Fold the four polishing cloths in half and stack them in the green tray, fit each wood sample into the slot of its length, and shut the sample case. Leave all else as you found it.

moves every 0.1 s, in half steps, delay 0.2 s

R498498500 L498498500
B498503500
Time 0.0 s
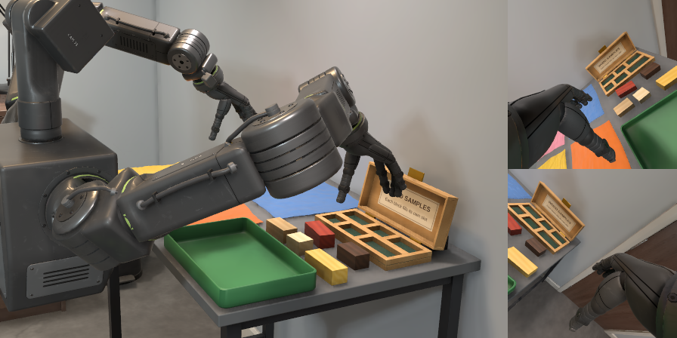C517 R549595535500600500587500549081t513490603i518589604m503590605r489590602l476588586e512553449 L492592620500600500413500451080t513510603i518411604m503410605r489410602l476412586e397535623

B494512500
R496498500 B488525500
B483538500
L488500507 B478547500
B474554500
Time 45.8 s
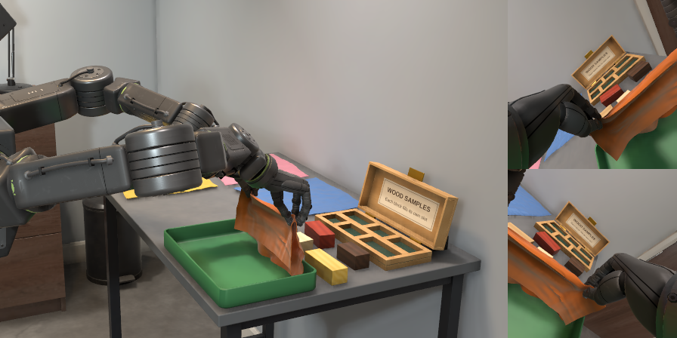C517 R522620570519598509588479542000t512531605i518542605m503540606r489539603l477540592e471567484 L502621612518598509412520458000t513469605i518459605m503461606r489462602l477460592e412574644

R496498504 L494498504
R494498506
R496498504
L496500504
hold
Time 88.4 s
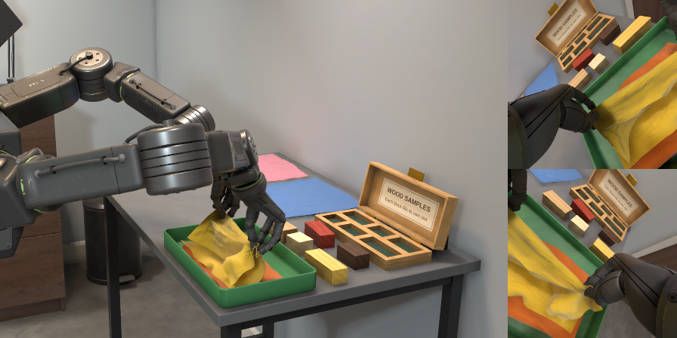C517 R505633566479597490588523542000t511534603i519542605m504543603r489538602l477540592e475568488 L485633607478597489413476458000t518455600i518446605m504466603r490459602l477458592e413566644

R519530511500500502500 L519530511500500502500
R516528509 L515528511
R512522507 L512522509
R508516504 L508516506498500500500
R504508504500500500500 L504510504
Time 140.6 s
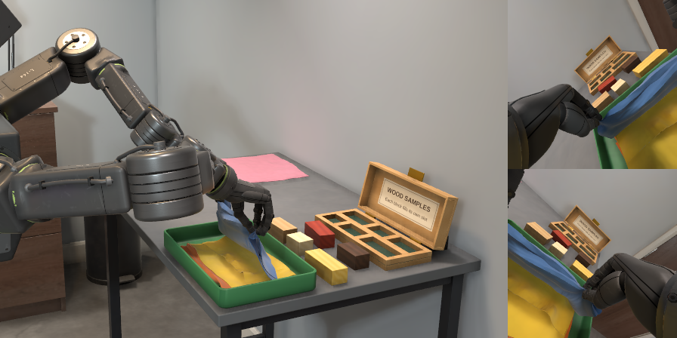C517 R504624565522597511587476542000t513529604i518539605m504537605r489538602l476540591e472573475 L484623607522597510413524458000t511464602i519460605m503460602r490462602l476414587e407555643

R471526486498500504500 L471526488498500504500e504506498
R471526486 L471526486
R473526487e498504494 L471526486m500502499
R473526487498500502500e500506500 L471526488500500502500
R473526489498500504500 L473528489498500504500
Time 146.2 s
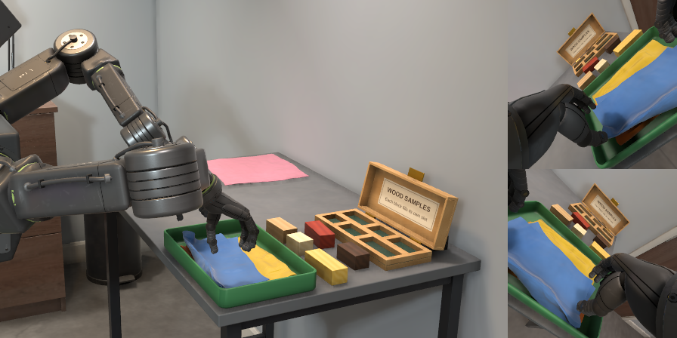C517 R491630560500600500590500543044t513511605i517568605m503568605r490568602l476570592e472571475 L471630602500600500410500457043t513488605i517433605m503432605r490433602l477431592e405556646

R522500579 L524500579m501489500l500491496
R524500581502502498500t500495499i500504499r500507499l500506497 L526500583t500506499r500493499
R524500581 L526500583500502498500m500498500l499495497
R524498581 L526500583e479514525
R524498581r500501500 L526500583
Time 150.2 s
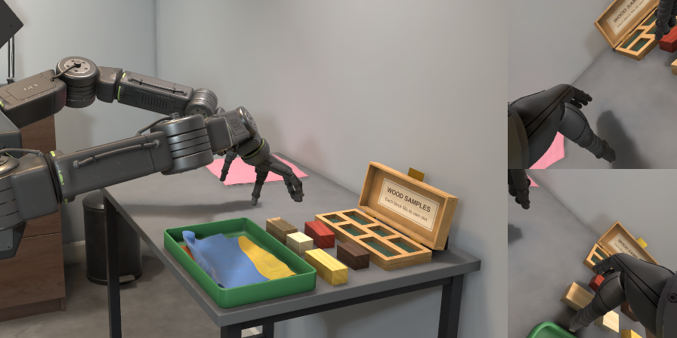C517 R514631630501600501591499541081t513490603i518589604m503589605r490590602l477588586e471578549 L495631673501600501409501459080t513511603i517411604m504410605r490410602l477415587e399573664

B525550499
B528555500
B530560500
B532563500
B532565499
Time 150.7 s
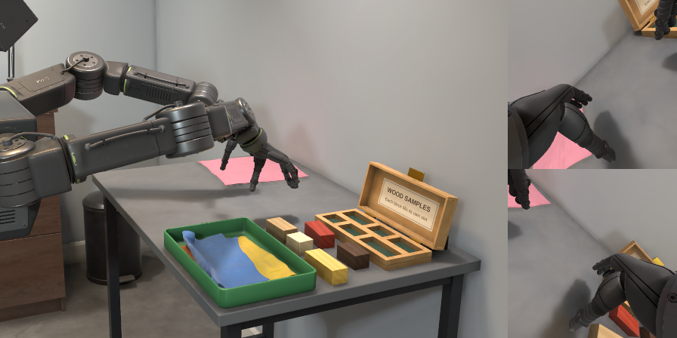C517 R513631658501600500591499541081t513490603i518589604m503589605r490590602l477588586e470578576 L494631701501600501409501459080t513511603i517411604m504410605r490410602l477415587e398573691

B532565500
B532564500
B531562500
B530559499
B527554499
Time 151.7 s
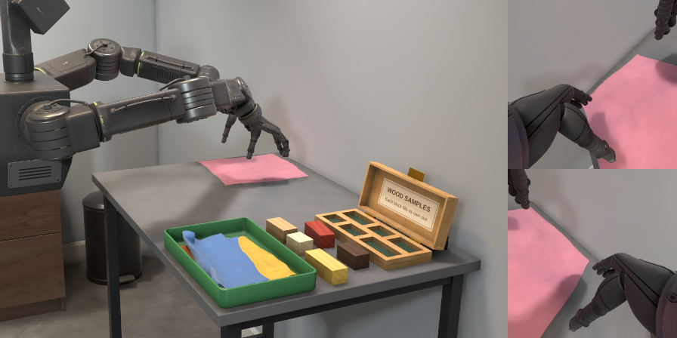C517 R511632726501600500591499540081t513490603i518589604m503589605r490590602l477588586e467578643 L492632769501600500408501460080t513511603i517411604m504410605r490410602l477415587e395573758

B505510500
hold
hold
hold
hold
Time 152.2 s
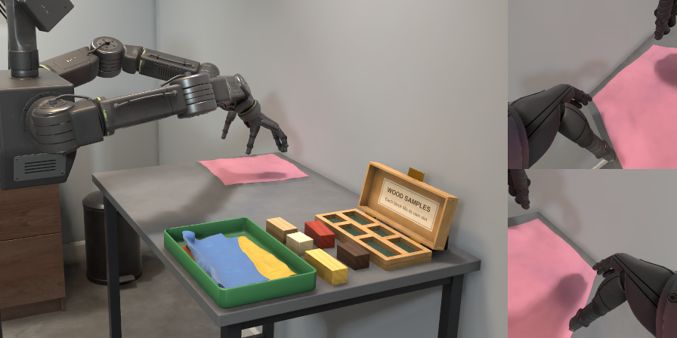C517 R510632736501600500591499540081t513490603i518589604m503589605r490590602l477588586e467578652 L491632778501600500408501460080t513511603i517411604m504410605r490410602l477415587e395573768

hold
hold
hold
L498498496
R498504496 L498504496
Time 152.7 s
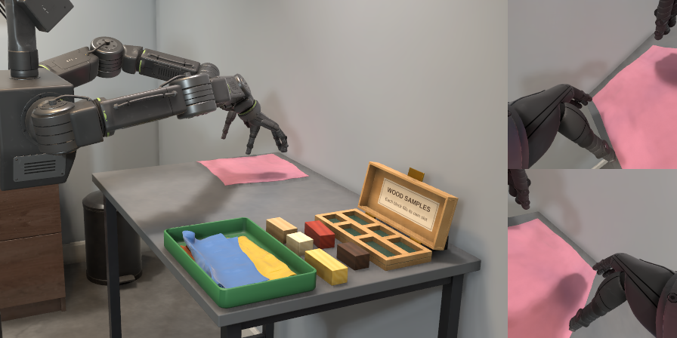C517 R510632735501600500591499540081t513490603i518589604m503589605r490590602l477588586e466578652 L491632778501600500408501460080t513511603i517411604m504410605r490410602l477415587e395573768

R496510496 L498510496
R496522496 L500520494
R496532494500502500500 L500530492500502500500
R494542494 L501542490
R494550494 L501550490
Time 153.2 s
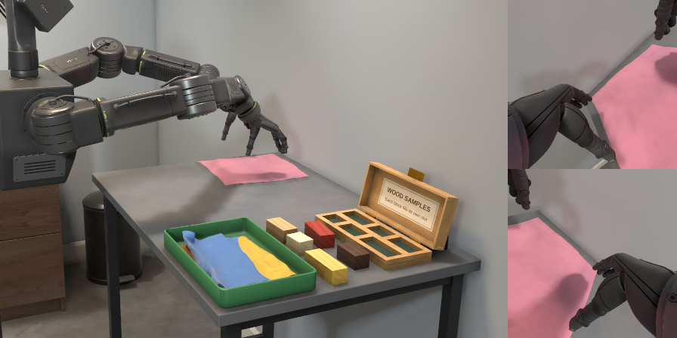C517 R510633735501600500591499540081t513490603i518589604m503589605r490590602l477588586e467579652 L491633778501600500409501460080t513511603i517411604m504410605r490410602l477415587e395574768

R496550494500502500500 L500550492
R496546496 L498546494
R498538496 L498536496
R498526498 L498526496
R498516496
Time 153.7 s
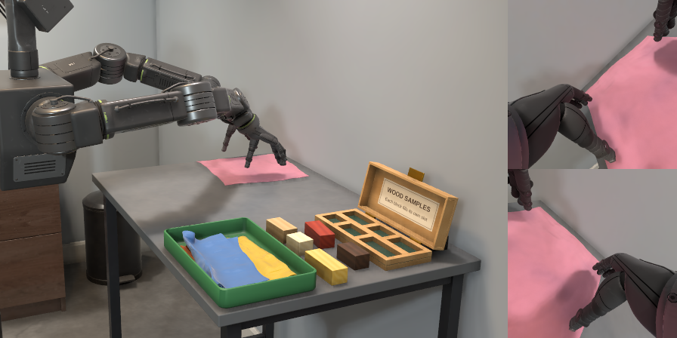C517 R510641734501600500592499539081t513490603i518589604m503589605r490590602l477588586e467583652 L492641777501600500408501460080t513511603i517411604m504410605r490410602l477415587e396578767

hold
hold
hold
hold
R498500498 L498502498
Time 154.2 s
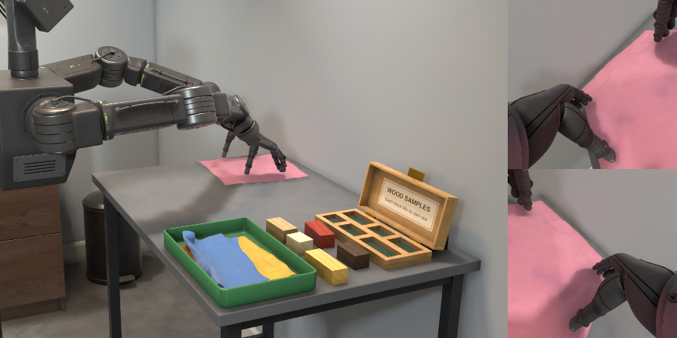C517 R509646734501600500592499539081t513490603i518589604m503589605r490590602l477588586e467585653 L492645776501600500408501460080t513511603i517411604m504410605r490410602l477415587e397580767

R498506498 L498506498502502500500
R498510498502500498500 L498510498
R498514498 L498514498
R498514498 L498514498
R498514498 L498516498
R498514498 L498514498
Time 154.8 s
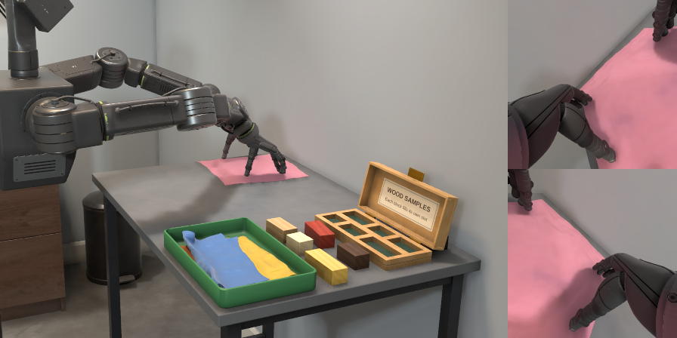C517 R509647734502600501592498539081t513490603i518589604m503589605r490590602l477588586e467586653 L492647777501600501408501461080t513511603i517411604m504410605r490410602l477415587e397581767

R498514498 L498514498e508508494
R498512498 L498512496e506506494
R498498498 L498498498e504502496
Le502506498
hold
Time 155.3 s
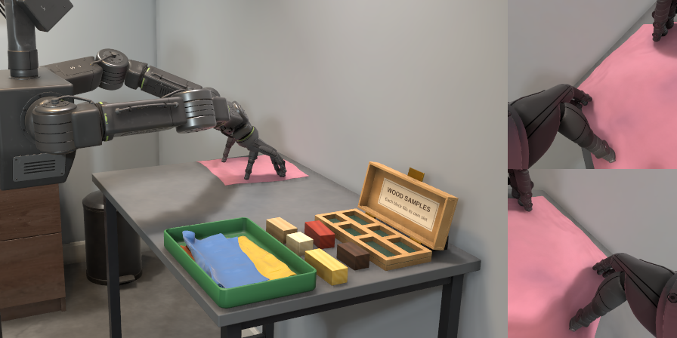C517 R509649734502600501592498539081t513490603i518589604m503589605r490590602l477588586e467587653 L492649776502600501408502461080t512510603i517411604m503410605r490410602l477415587e397582767

L498498498
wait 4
R498502498 L498502498
hold
R498504498 L498504498
R498506498 L498506498m500500501
R500504498 L498504498
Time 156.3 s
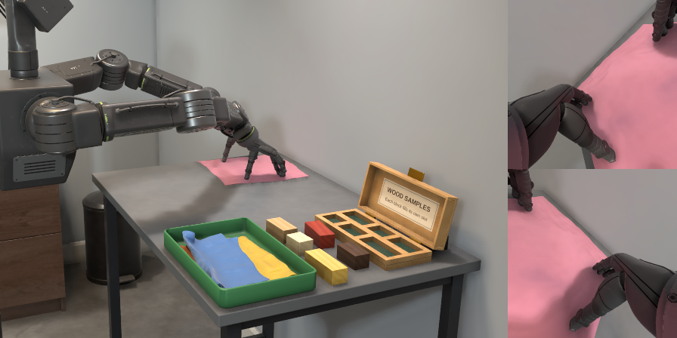C517 R509649734502600501592498539081t512490603i518589604m503589605r490590602l477588586e467587653 L492649777501600501408502461080t512511603i517411604m503410605r490410602l477415587e397582767

hold
R500504498
hold
Rm501500500
hold
Lt501500500
Rt500502500i500499500m500499500r500499500 Lt501498501r500501500l500499500
Rt500509501i500495501m500495500r500495500l500497502 Lt500491502i500505501m500505500r500506500l500505503
Ri500495501 Lt500491501l500504502
Rt500510502i500493501m500494501r500495500l500497502 Li500505501r500506500l500503501
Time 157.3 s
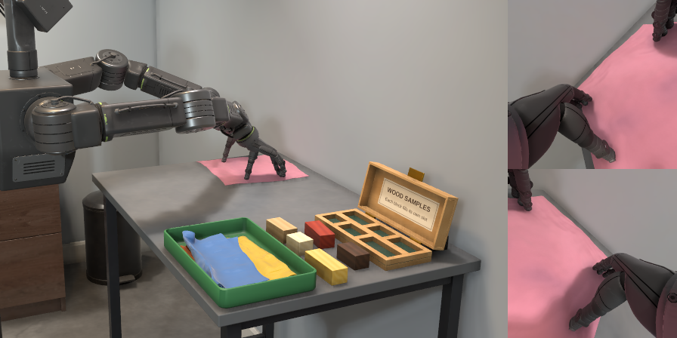C517 R509649734502600501592498539081t513490603i518589604m504590605r490590602l477588586e467588653 L492649777502600501408502461080t513510603i517411604m503410606r490410602l477414587e397583767

Rt500504501i500494500m500494500r500495500l500496502 Lt500492501i500505500m500505500r500506500l500502501
Ri500495500m500494500r500495500l500496502 Lt500492501i500505500m500506500r500506500
Ri500495500r500495500 Lt500497501r500506500l500505502
Ri500494500m500494501r500495500l500498501 Li500505500m500506501r500506500l500503501
Rm500494501r500495500l500497501 Li500505500m500506501r500506500l500503501
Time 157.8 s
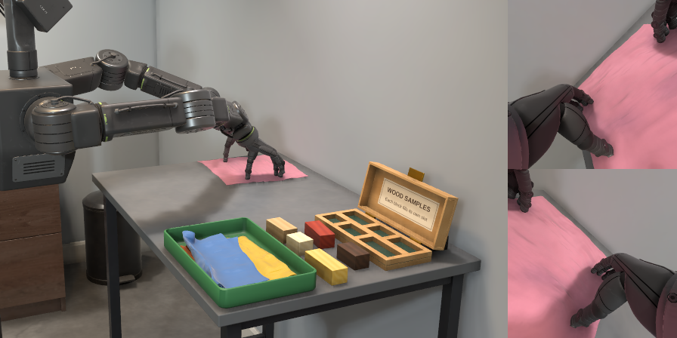C517 R509649734502600501592498539077t513493604i517580605m503585605r490582602l477582589e467588653 L491649777501600501408502461076t512505604i517419605m503413605r490420602l477419589e398583767

Ri500495500r500495500l500497501 Lt500498500i500505500r500506500l500505501
Ri500494500r500495500l500497501 Li500505500r500506500l500509501
Ri500494500r500495500l500495502 Li500505500m500506500r500505500
Ri500494500r500495500l500491501 Li500505500r500505500l500506500
Ri500495500r500495500 Li500506500r500505500l500505500
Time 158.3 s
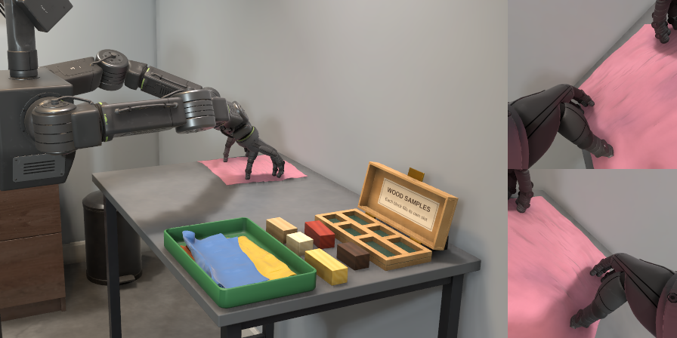C517 R509649734502600501592498539074t513492603i517573605m503583605r490574602l477578590e467587653 L492649777501600501408502461073t512506604i517425605m503414605r490429602l477427592e398583767

Ri500495500m500499500r500495500 Lm500506501r500505500l500506500
Ri500495500r500495500l500496500 L498504498i500506500m500506501r500505500l500506500
Rr500495500l500494500 Lr500505500l500505500
Rr500495500l500494500 Li500505500r500505500l500505500
Rr500495500l500495500 Li500505500r500504500l500505500
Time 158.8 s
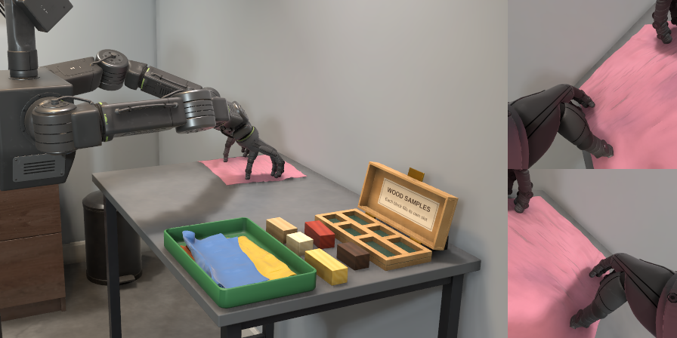C517 R509649734502600501592498539072t513492603i517570605m503582605r490567602l477569591e467587653 L492649777502600501408502461070t512505604i517429605m503417605r490436602l477437592e397583767

Rr500495500l500495500 Lr500504500l500505500
Ri500498500r500495500l500494500 Li500505500r500504500l500505500
Rt500509502m500498500r500510500l500510500 Lm500501500r500504500l500505500
Rt500514502i500495500m500497500 Li500505500r500504500l501505500
Rt500516503i500494500 Lr500504500l501505500
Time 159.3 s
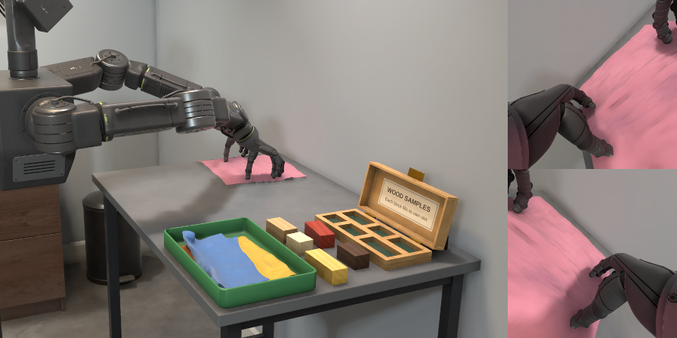C517 R509649734502600501592498539072t513492603i517570605m503582605r490559602l477559592e467587653 L492649777502600501408502461067t512505604i517431605m503418605r490443602l476445592e397583767

Rt500515502m500497500 Lr500504500l500505500
Rt501514501i500494499m500497500r499500500 Lr500504500l500505500
Rr500499500 Li500502500r500505500l500505500
Rt501513501r500498500l500499500 Lt501492501m500502500r500483500l499481501
Ri500497500m500497500r500498500l500498500 Lt501488502i500505500m500503501r500481500l500475500
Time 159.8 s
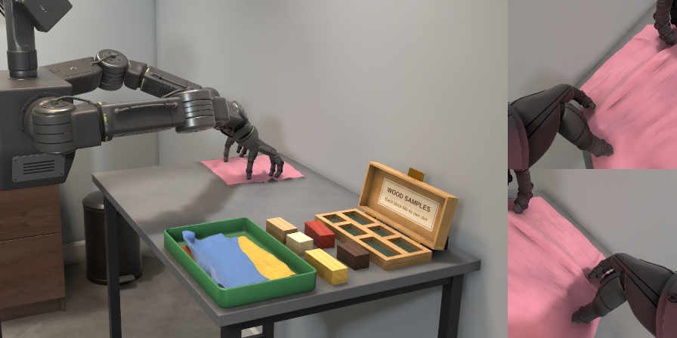C517 R509649734501600501592498539062t512497605i517566605m503579605r490570602l477571592e467587653 L492649776502600501408502461067t512504604i517431605m503418605r490448602l477452592e398583767

Rt501513500r500498500 Lt501486501i500506499m500504500
Rl500498500 Lt501487501
Ri500499500m500498500r500498500 Li500504500r500499500l501498499
Rt501513500i500498500m500497500r500497500l500498500 Lt501488500i500503500m500504500r500502500l500501500
Ri500497500m500496500r500497500l500497500 Lt501488500l500502500
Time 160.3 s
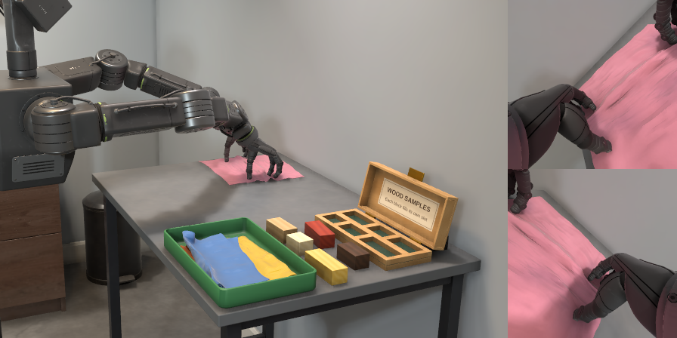C517 R509649734501600501592499539055t512501605i517561605m504577605r490568602l477569592e467588653 L491649776501600501408501461059t512500605i517436605m503420605r490431602l476429592e398583767

Rt501513500m500496500r500497500 Lt501488500i500503499m500504500r500502500l500502500
Rt501513500i500497500m500496500l500497500 Lt501488500i500503500m500504500r500503500l500503500
Rt501513500m500496500r500498500 Lt501488500i500503500m500504500l500503500
Rt501514500i500498500m500496500r500498500l500498500 Lt501488500m500504500r500503500
Ri500498500r500497500l500498500 L502506500500500498500t501487500i500503500m500504500l500502500
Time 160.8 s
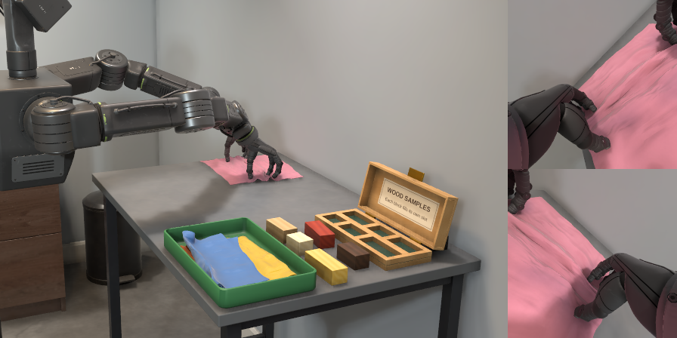C517 R509649734501600501592499539050t512503604i517558605m504574605r490564602l476566592e467588653 L491649776501600501408501461052t512497604i517440604m503423605r490433602l477432592e398583767

Ri500498500m500497500 Lm500504500r500502500l500502500
Rt501514500i500498500m500497500r500498500l500498500 Lt501487499i500503499r500502500l500503500
Rt501513499r500498500 Lm500503500r500503500
Rt501514499i500498500m500498500l500498500 Lt501487499i500503500l500502500
Rm500498500r500498500 Lt501488499i500503500m500504500r500503500l500503500
Rt501514499i500497500m500497500r500497500l501497500 Lt501488499i500503500r500503500
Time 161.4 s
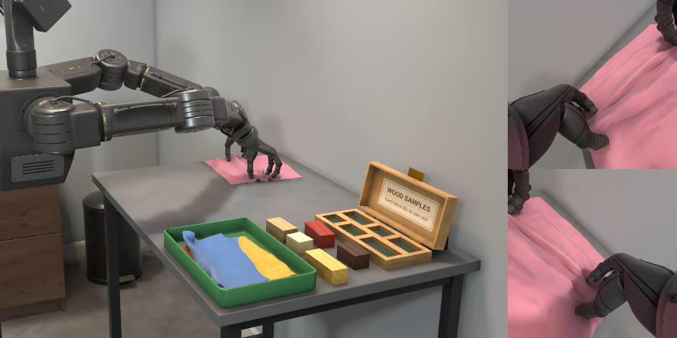C517 R509649734501600501592499539042t512507605i517554605m504569605r490560602l476562592e467588654 L491649776501600501408501462042t512492604i517444604m503429605r490438602l476437592e398583767

Rt501514499i500497499m500496500r500497500l501497500 Lt501488499i500504500m500504500r500503500l500503500
Ri500497499r500497500l500497500 Lt501488499m500504500r500503500l500503500
Rt501514498i500497499m500497499l500497500 Lt501488499i500503500r500503500l500503500
Rm500497500r500498500 Lt501488499i500503500m500504500r500503500l501503500
Rt501513499i500498500r500498500l500498500 Li500503500r500503500l501503500
Ri500498500m500498500r500498500l500498500 Lt501488498i500503499m500503499r500503500l500503500
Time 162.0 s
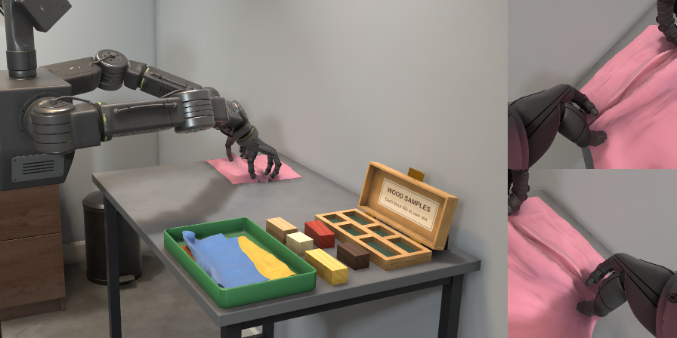C517 R509649734501600501592499539034t512511604i517550604m504565605r490556602l477558592e467588654 L491649776501600501408501462033t512487604i517449604m503433605r490443602l476441592e398583767

Rt501511499i500498500m500497500r500498500l500498500 Lt501488498i500503499m500503499r500503500l500503500
Rt501511499i500497500r500497500l500497500 Lt501489498i500503499m500503499
Rt501512498i500497500m500497500l500497500 Lm500502500l500502500
Rr500497500l500497500 Lt501491499i500502500m500502500r500501500
Rt501513498i500497500m500497500 Lr500502500l500502500
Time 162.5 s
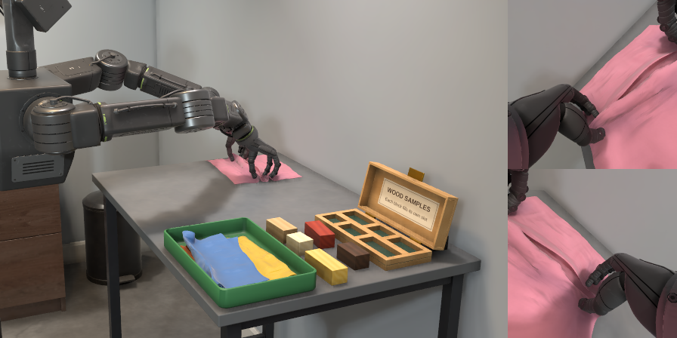C517 R509649734501600501592499539026t512516604i517547604m504561605r490553602l477555592e467588653 L491649776501600501408501462023t512481604i517453604m503438604r490447602l477446592e398583767

Rr500498500l500498500 Lt501491499i500502500m500502500
Rt501511498r500498500l500498500 Li500502500r500502500l500502500
Rt501511498i500497499m500498499r500497500l500497500 Li500502500m500502501r500502500
Rm500497499 Lt501491498i500502500m500502500r500502500l500502500
Ri500497499r500498500 Lt501490498i500503500m500502500r500502500l500502500
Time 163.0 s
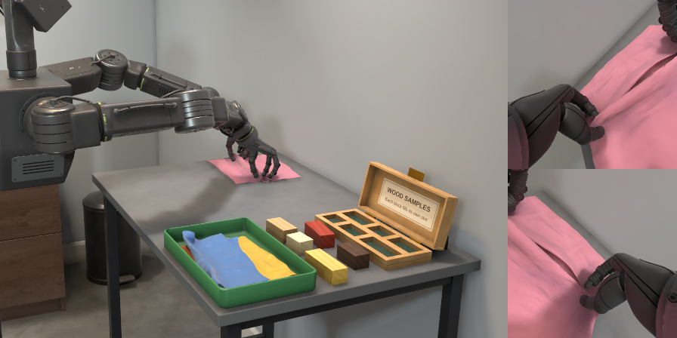C517 R509649734501600501592499539018t513520604i517544604m504558605r490550602l477551592e467588653 L491649776501600501408501462019t512479604i517455604m503440604r490449602l477448592e398583767

Rt501508498l500499500 Lm500503499r500502500l500502500
Rt501509498m500499500r500499500l500499500 Lt501492499l500502500
Ri500497499r500499500 Li500503499m500503500r500502500l500502500
Ri500497500l500499500 Lt501493498
Rm500499501r500499500 Li500504499r500502500l500502500
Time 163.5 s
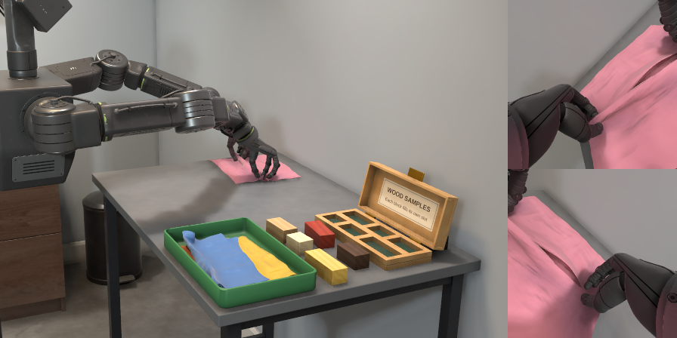C517 R509649734501600501592498539012t513524603i517542604m504555604r490547602l476548592e467587653 L492649776502600501408502462010t513474603i517457604m503444604r490452602l476451592e398583767

Rt501508498m500499500r500499500l500499500 Lt501493498m500501500r500502500
Ri500497499m500498500r500498500l501498500 Lm500501500
Rt501509499 Li500504499m500501500
Lt500492498m500501500r500501500l501501500
Ri499497499m500499500r500499500l500499500 Li500505499m500501500
Rt501509498i499497500m500498500r500498500l500498500 Lm500501500r500501500l500501500
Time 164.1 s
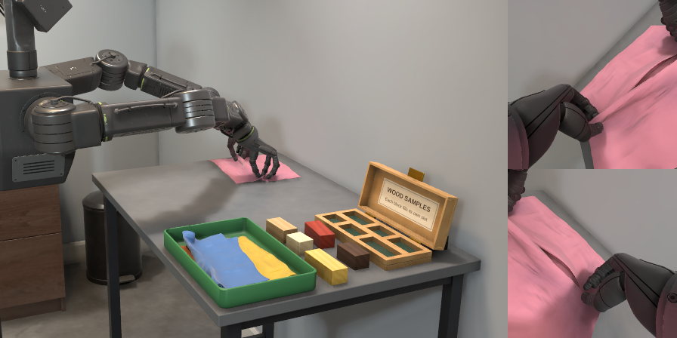C517 R509649734502600501592498539009t513525603i518540604m504553604r490544602l477546592e467587653 L492649776502600501408502461008t513473603i517458605m504446604r490455602l476453592e398583767

Lt500492498m500501500r500501500l500501500
Rt501509497i500498499m500498500r500498500l500498500 Lt500491498i499505498m500501500r500501500l500501500
Rt501510497i500498499 Li499505498m500501500r500501500l500501500
Rt501515495i500495498m500497499r500499500l500499500 Lt501485495i499508496m500503499r500502500l500501500
Rt503525489i499490495m500494498 Lt502474489i499515493m500506498l500501500
Rt504532483i498486492m500492497r500499500 Lt504467483i498519490m500508497l500501500
